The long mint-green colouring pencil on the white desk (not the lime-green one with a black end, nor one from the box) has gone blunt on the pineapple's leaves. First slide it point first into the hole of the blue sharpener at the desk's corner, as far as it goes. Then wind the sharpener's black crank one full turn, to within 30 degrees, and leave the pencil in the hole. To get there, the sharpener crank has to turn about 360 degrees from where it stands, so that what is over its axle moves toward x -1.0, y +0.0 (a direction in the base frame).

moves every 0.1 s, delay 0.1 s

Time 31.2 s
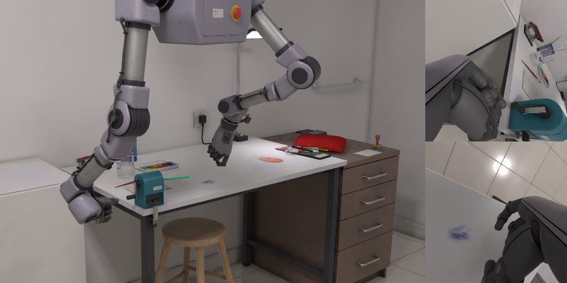C513 R502634773448559562507576435031t515515610i524579611m505543574r489541566l473538559e574548709 L422654693567508574568454443000t521456580i520453625m505456574r489460567l473462559e443572624

L508500506
L514499510
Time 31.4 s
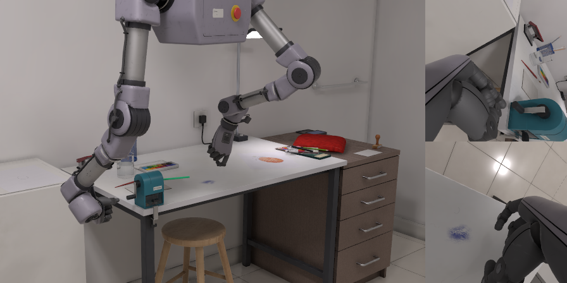C513 R502634773448559562507576435031t515515610i524579611m505543574r489541566l473538559e574548709 L423654694567508574568454443000t521456580i520453625m505456574r489460567l473462559e445572625

L518499514
L518500515
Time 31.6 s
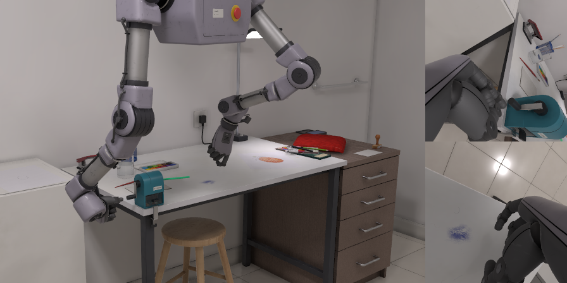C513 R502634773448559562507576435031t515515610i524579611m505543574r489541566l473538559e574548709 L427654697567508574568454443000t521456580i520453625m505456574r489460567l473462559e448572625

L517500514
L515500512
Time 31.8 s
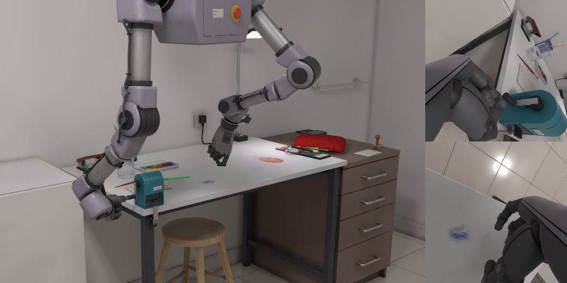C513 R502634773448559562507576435031t515515610i524579611m505543574r489541566l473538559e574548709 L430654700567508574568454443000t521456580i520453625m505456574r489460567l473462559e451572627

L513501512
L509502511
